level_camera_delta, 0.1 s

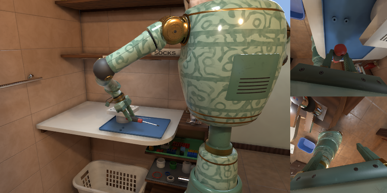R 464 313 1133, 0 100 0, 92 0 40, 110. L -82 423 1110, 48 88 5, 34 -24 91, 33. Base. Camera 514, 0 26 97, 100 0 0

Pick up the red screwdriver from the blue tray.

R500500500 L498438501506499522467 B500500500
